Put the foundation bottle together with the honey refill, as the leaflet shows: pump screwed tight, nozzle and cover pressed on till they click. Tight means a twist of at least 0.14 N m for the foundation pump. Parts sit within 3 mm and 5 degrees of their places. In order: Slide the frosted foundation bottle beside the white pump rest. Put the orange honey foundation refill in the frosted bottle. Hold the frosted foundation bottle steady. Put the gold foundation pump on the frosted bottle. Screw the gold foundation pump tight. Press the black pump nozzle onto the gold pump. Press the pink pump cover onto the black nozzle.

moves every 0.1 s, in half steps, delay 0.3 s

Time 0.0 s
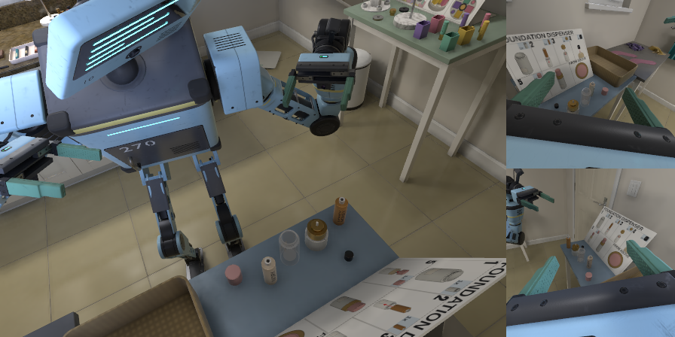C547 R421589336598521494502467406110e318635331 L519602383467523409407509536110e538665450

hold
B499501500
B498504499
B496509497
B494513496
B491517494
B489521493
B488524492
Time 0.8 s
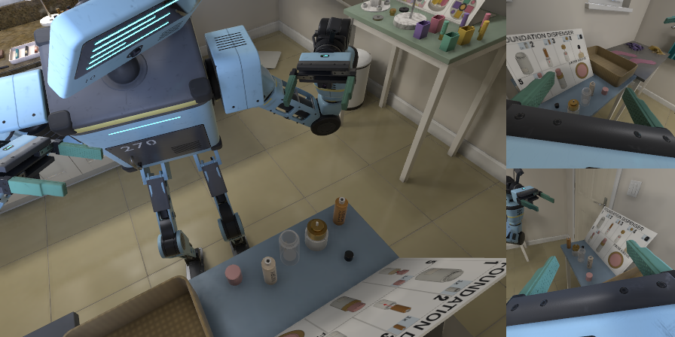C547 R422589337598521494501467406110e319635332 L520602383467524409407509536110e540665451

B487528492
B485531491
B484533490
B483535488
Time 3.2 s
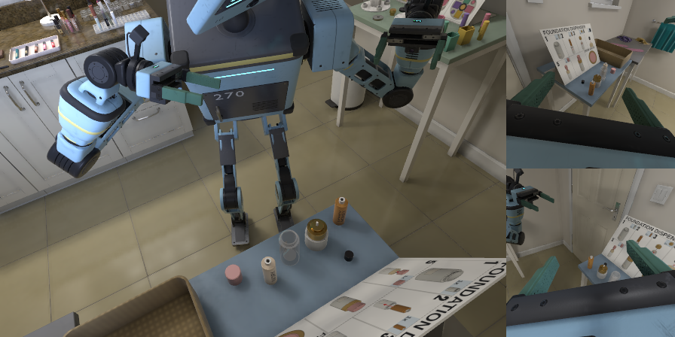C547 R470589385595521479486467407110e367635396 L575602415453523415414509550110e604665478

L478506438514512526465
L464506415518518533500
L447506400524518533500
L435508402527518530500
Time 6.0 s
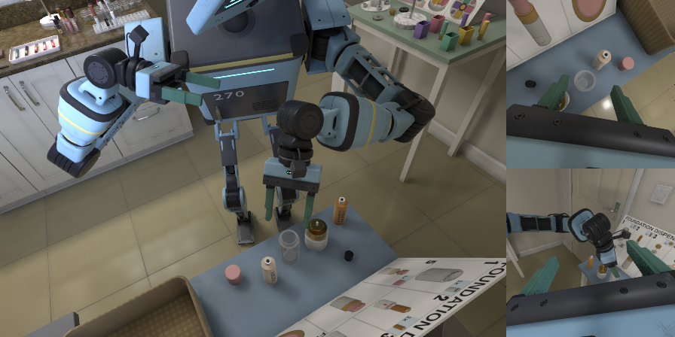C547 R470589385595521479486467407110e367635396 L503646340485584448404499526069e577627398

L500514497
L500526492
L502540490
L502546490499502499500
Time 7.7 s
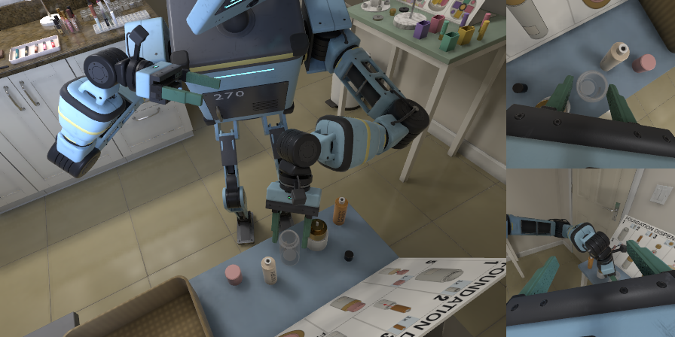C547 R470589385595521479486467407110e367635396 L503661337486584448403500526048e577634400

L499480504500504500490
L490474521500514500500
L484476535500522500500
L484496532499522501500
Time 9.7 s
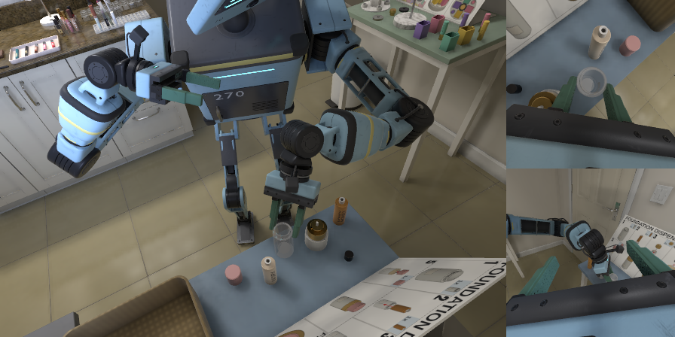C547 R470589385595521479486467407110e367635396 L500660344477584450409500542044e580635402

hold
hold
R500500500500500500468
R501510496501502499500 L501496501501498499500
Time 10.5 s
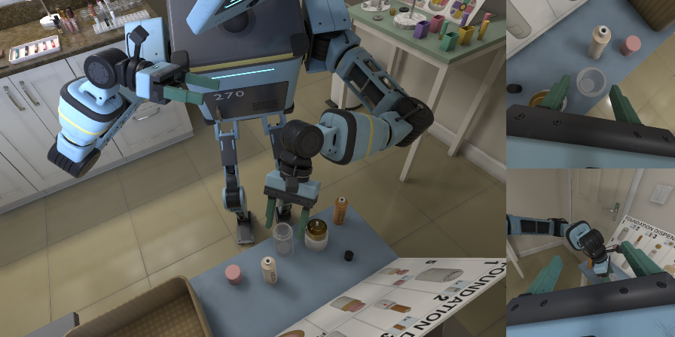C547 R470589385595521478486467407089e367636397 L501659344478584450409500542064e580634402

R527606454513520496500 L579442540506478497500
R529610452514520497500 L591456548507478499500
R529612452514520497500 L600470551509478497472
R526612452514520497500 L594488548507478499500
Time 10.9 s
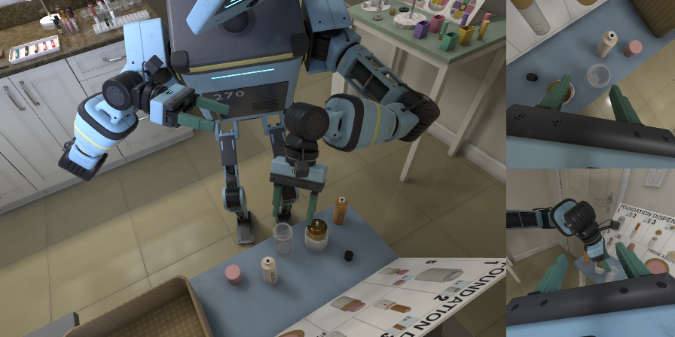C547 R474604378593521471477473406078e367645401 L507649348483586451406500533064e583629402

R526610452514520497500 L583506545507480499500
R526610452514520497500 L559520532506486497500
R527612454514520497500 L534524517504490499500
R525606456514520497500e542550537 L514518506
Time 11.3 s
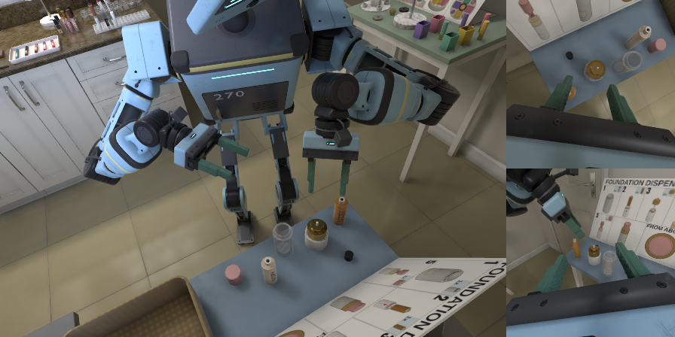C547 R480628368589522460463484409078e373661409 L528642358492588453401500517049e596626412

R523598458513518499500 L504508501
R517572469510514499500
R512548480507510499500
R504524490
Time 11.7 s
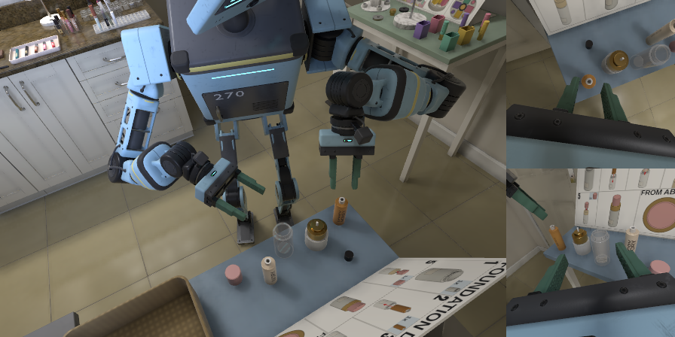C547 R486652357583525450449495414078e382674418 L536646363496589455400500509036e602627418

R500508497
hold
hold
R510500493 L499510496500498500489
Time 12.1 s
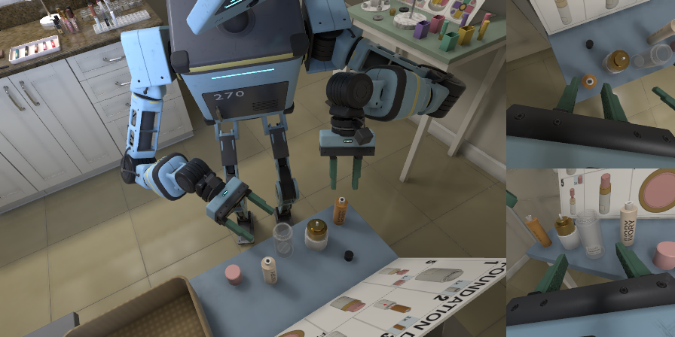C547 R489663352579527445443500418078e387679422 L536647363496589455400500509036e602627418

R520504483 L499520493
R533508473 L499532487497500500500
R541510468 L500536486
R547508465 L502532490e504508507
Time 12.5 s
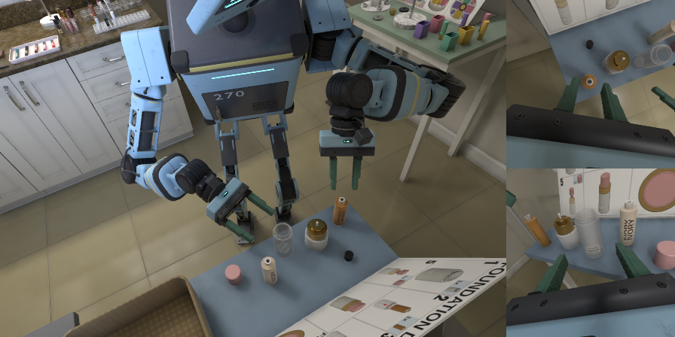C547 R489663352579527445443500418078e388679421 L536647363497589455400500508030e602628418

R546508467 L500524494
R536508474 L500512497499498501500
R526506480501502501460 L499504501499500501475
R513502490501502501460 L499498501500500500500
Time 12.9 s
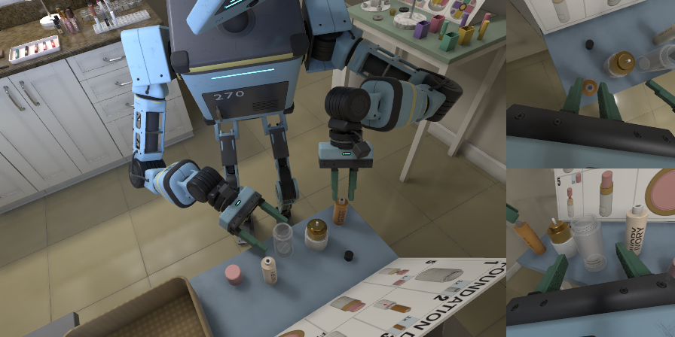C547 R498665345579528445443500418078e397679416 L536654360497589454400501509025e602630419

R504500499500500500460
R499500501500500500460
R499500501500500500460 L500500500
R500500500500500500490
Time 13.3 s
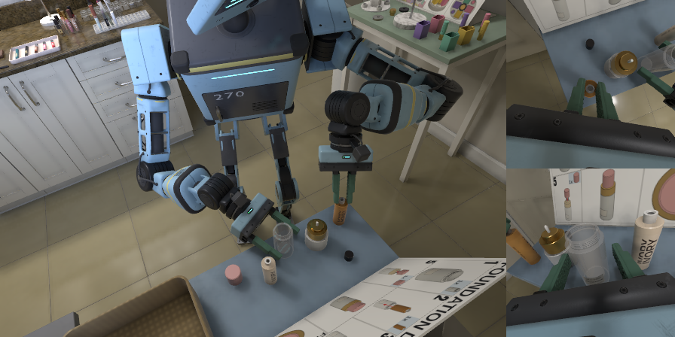C547 R504666341578528445442500418060e403679413 L536656360496589454400500508014e603631420

R500500500500500500490 L500498500
R500500500500500500490 L499484499500502500500
L496462499500506500500
L479432496500514500500
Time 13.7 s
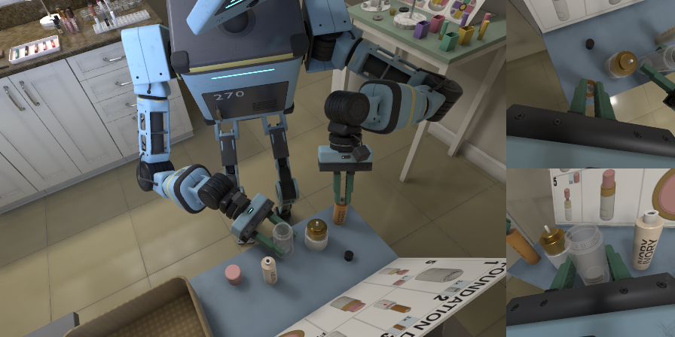C547 R504666341578528445442500418046e403679414 L536656360497589454400500508013e602631419

L458406491500522500500
L431404484500526500500
L408414478500526500500e440438436
L396438476500526500500e433436440
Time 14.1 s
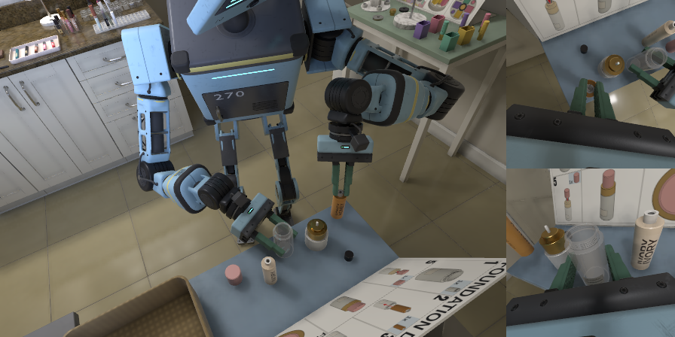C547 R504666341578528445442500418046e403679413 L533645359493589454401500515013e601627417

L398460476500524500500e430456448
L421484482500520500500
L452502488499512501500
L480508494
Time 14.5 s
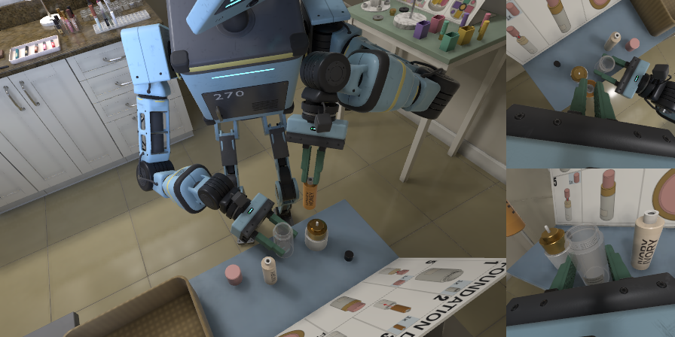C547 R504666341578528445442500418046e403679414 L513629354485589457406500534013e588615403

L494504497
hold
hold
L494500486
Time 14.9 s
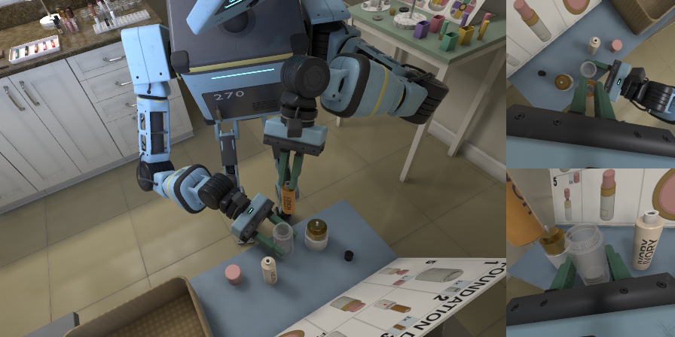C547 R504666341578528445442500418046e403679414 L504628352481589458409500541013e580613398

L488502470
L482504456500502500500
L481506452
L486514466
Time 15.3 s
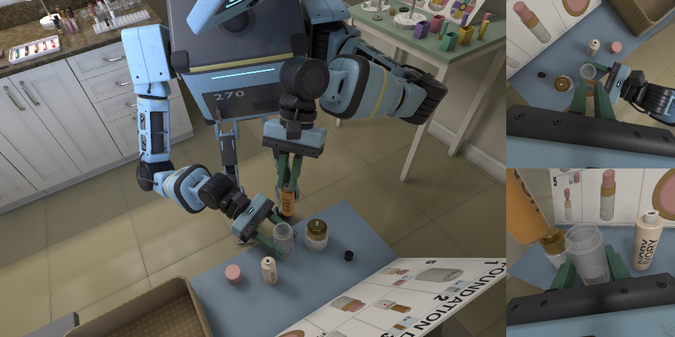C547 R504666341578528445442500418046e403679414 L503628350481589458409500541013e579613397

L493522484499500499500
L499530496
L500536500
L500552500
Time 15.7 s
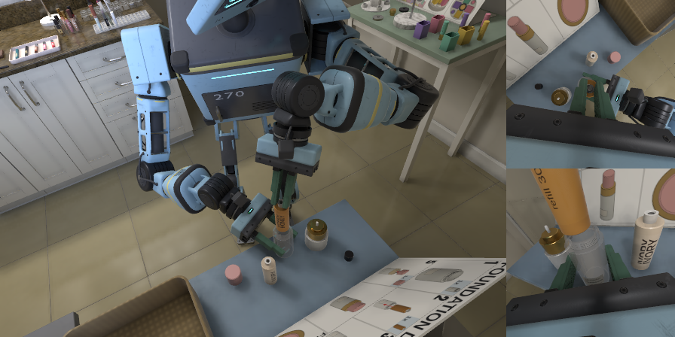C547 R504666341578528445442500418046e403679414 L500631342481589458409500542013e574613395

L501564499
L501566499
L500560500
L500544500
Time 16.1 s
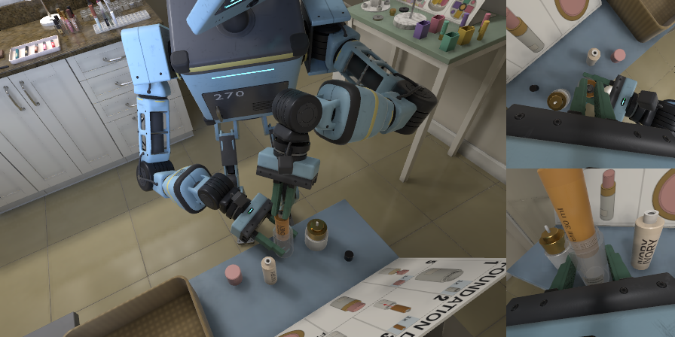C547 R504666341578528445442500418046e403679414 L499641341481589458409501542013e574618396

L500524500
L500510500
hold
hold
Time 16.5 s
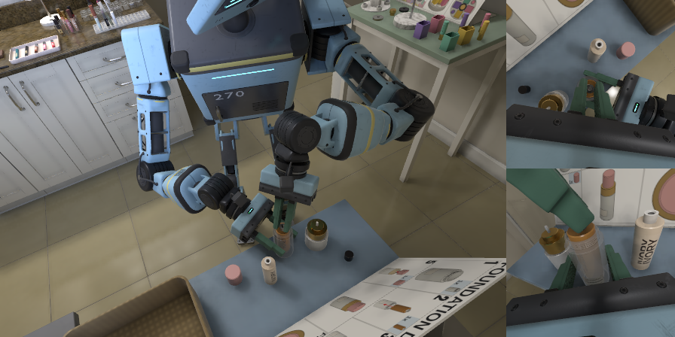C547 R504666341578528445442500418046e403679414 L500652341481589458409500542013e576625397

L500500500500500500515
hold
hold
hold
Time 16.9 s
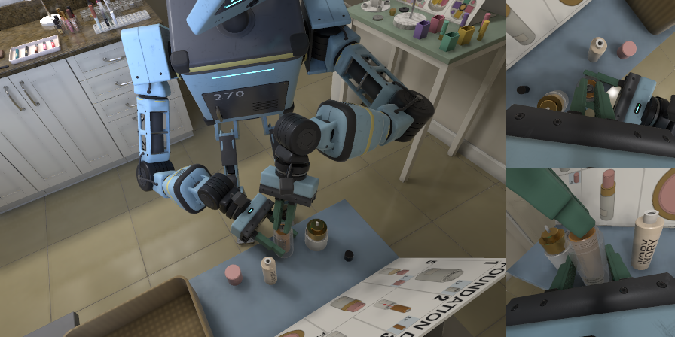C547 R504666341578528445442500418046e403679414 L500653341481589458409500542014e576626398

L500498500500498500500
L503490500500490500500
L506480500501476501500
L517472500501454501500
L530468502501434501538
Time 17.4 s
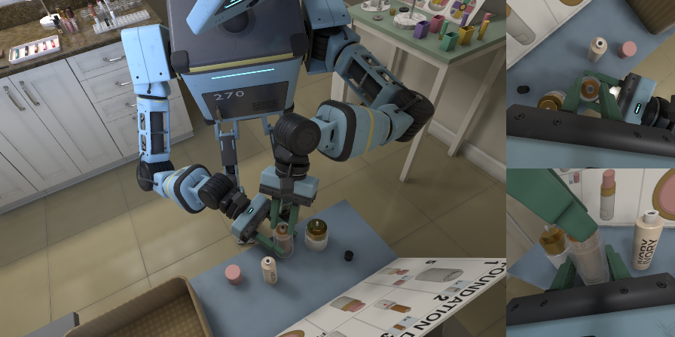C547 R504666341578528445442500418046e403679414 L500653341481589458409500542028e576626398

L542474506506426500500e483470489
L549484510511424500500e494444491
L549496513521426504500e504426496
L545504515530428510500e506426500
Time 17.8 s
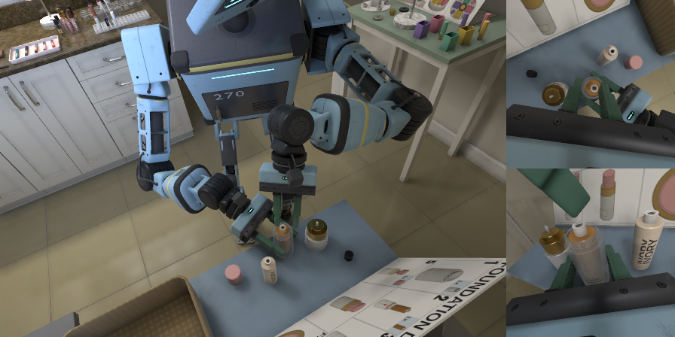C547 R504666341578528445442500418046e403679414 L503647341494589455401499511032e573623396

L542512515530428516500e510446504
L537518515528428520500e517470509
L528528514527430524500e515490507
L518530510522436526500
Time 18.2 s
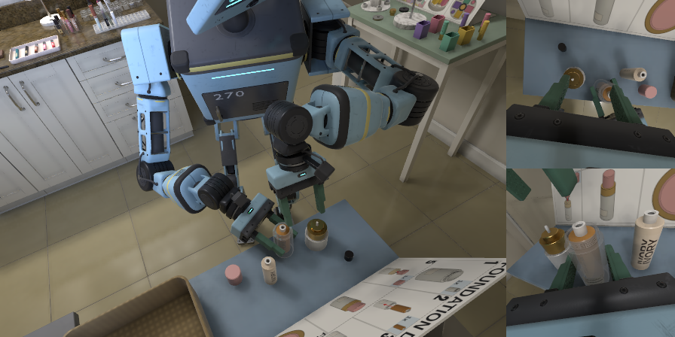C547 R504666341578528445442500418046e403679414 L514646344514595471410499456066e573609395

L508526506514452520500
L504520504510468513500
L500508503504484507500
hold
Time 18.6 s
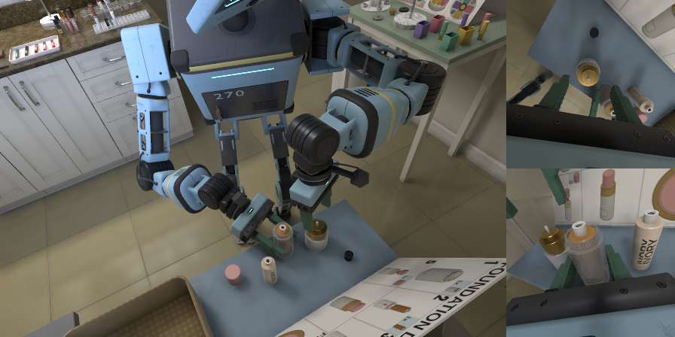C547 R504666341578528445442500418046e403678414 L520651347506600495445499417066e577606397

hold
hold
L499516499
L496534499
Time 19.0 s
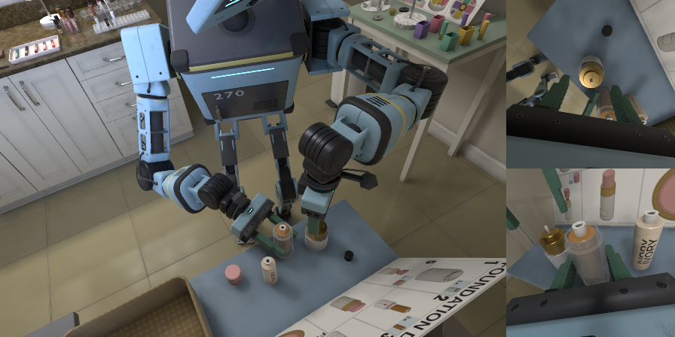C547 R504666341578528445442500418046e403678414 L520653348500600500458500409066e578609397

L497544500500502497500
L500542500
L500538500
L500530500
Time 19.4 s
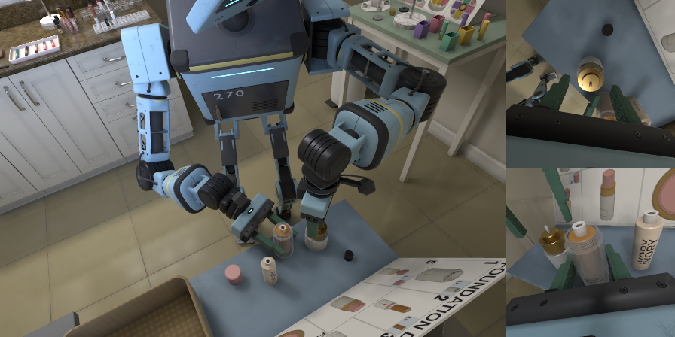C547 R504666341578528445442500418046e403678414 L520658347500600500458500409066e578611397

L500516500
L500504500500500500460
L500500500500500500460
L500500500500500500460
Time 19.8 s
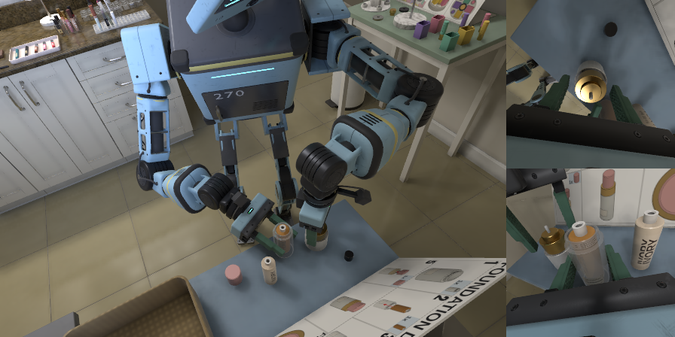C547 R504666341578528445442500418046e403678414 L520666348501600500457501410066e578615397

L500500500500500500460
L500498500500500500490
L499488499500500500490
L499474499499500501490
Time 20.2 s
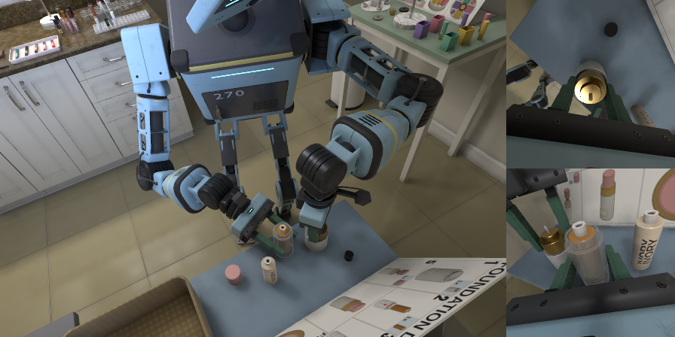C547 R504666341578528445442500418046e403678414 L520666348501600500457501410045e578615397

L499456501
L499442501500502500500
L493432501501512499500
L482430501501526499500
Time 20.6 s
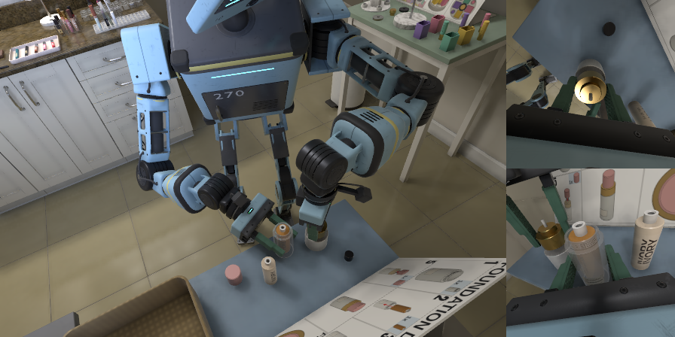C547 R504666341578528445442500418046e403678414 L520662347500600500457500410045e578614397

L453430501500544500500
L429436499500558500500
L414452500500560500500e432454479
L419474501500552500500e438458485
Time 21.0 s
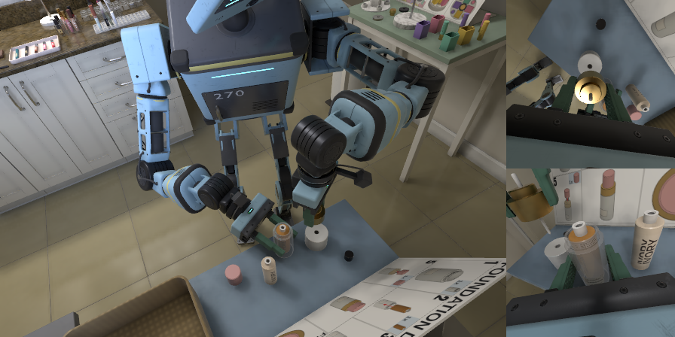C547 R504666341578528445442500418046e403678414 L517648348501600500445500416045e576607396

L442492501500538500500e453478490
L469504500500524500500
L487508498
hold
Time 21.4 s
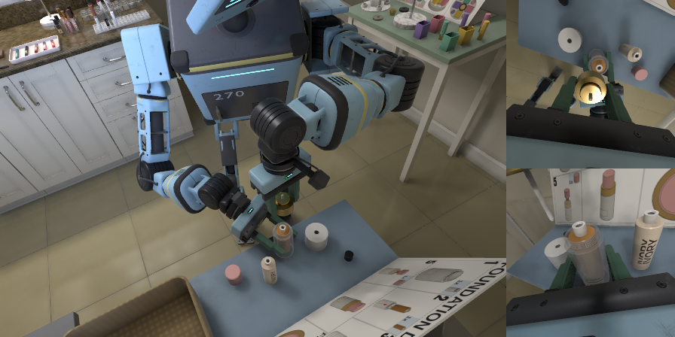C547 R504666341578528445442500418046e403679414 L500639348501600500416501446045e562598392

hold
hold
L507502490
L514506480
L516512476
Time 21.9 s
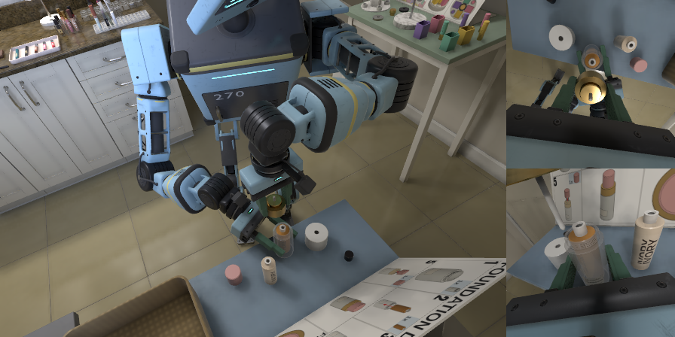C547 R504666341578528445442500418046e403679414 L497640347501600500412501452045e559598391

L513516479499500501500
L507520487
L504524496
L500534500
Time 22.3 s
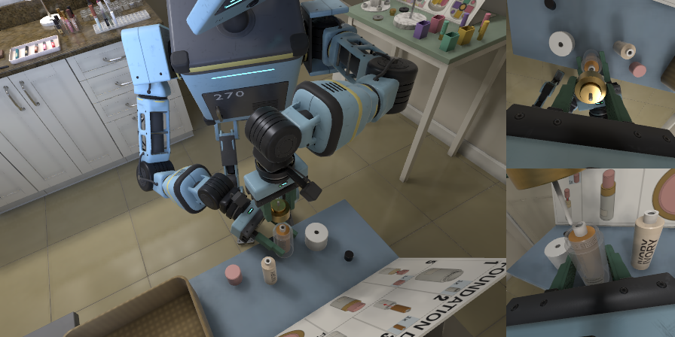C547 R504666341578528445442500418046e403679414 L499641344501600500412501452045e559599391

L499542501
L500538500
L500528500
L500518500
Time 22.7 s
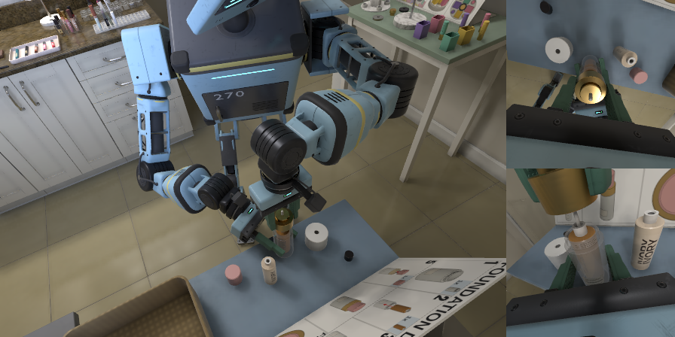C547 R504666341578528445442500418046e403679414 L500647342500600500412500452045e560602391

L500512500
L501508499
hold
hold
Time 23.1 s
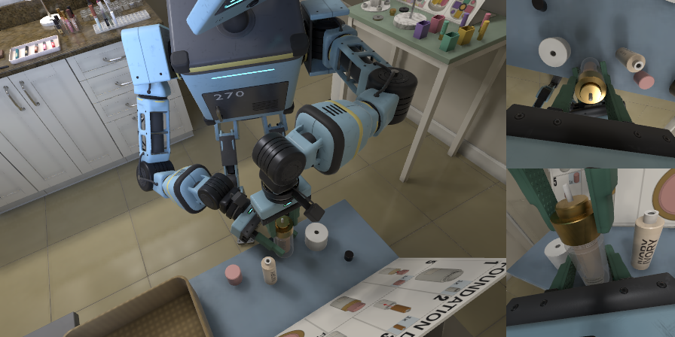C547 R504666341578528445442500418046e403679414 L500653343500600500412500452045e560605391

L501504499500544500500
L501504499499590499500
L501504499499606499500
L501504499499610499500
L501504499499610499500
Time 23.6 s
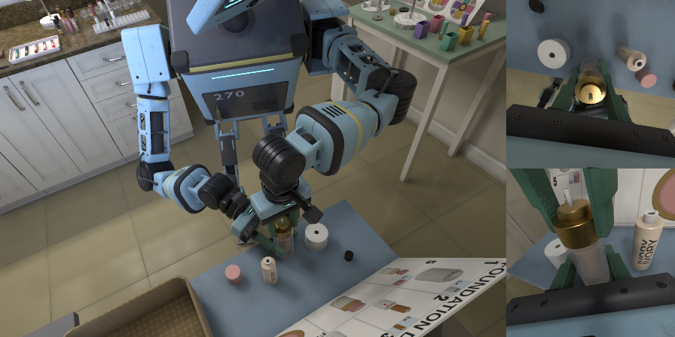C547 R504666341578528445442500418046e403679413 L500654343500600500407500464045e560606391

L501504499499610499500
L501504499499608499500
L501504499499610499500
L501504499499610499500
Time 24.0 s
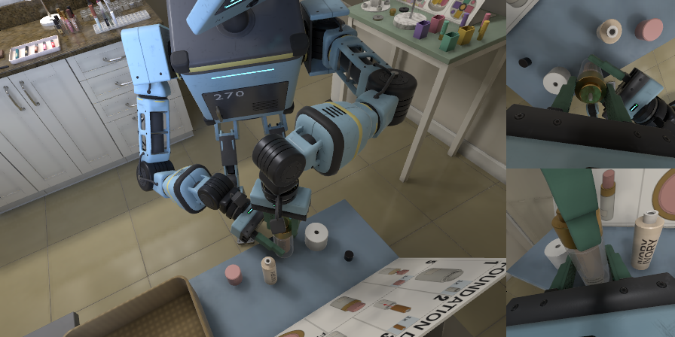C547 R504666341578528445442500418046e403679414 L500654343500600500409500542045e560606391

L501504499499610499500
L503504497497608497500
L503502497497610497500
L503502497497610497500
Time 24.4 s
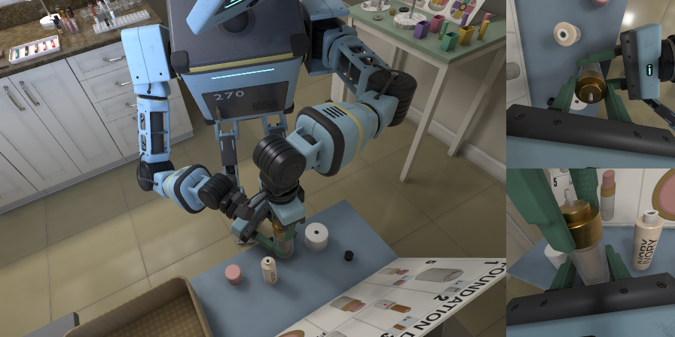C547 R504666341579528445442500418046e403679414 L500654343499600500469500595045e560607391

L501502499499608499500
L501502499499610499500
L501502499499606499500
L501500499499586499500
